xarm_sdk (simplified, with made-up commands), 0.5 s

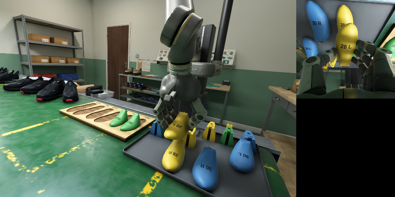R 550 195 129, -31 -2 -95, 9 -100 0, 49, tips 0 -37 175, 30 38 177, 0 35 178, -30 29 178. Base. Camera 966 358 317, -78 -57 -26, -60 80 7
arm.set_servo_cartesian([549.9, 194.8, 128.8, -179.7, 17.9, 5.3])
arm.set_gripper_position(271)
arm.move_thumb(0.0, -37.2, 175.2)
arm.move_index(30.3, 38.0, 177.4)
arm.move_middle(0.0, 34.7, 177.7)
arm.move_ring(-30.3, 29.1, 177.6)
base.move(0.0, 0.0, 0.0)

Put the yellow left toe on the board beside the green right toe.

arm.set_servo_cartesian([546.1, 70.2, 130.0, -180.0, 18.1, 5.2])
arm.set_gripper_position(191)
arm.move_thumb(0.0, -10.0, 166.7)
arm.move_index(30.3, 23.3, 174.4)
arm.move_middle(0.0, 18.9, 173.7)
arm.move_ring(-30.3, 14.1, 173.5)
base.move(0.1, 0.0, 0.0)
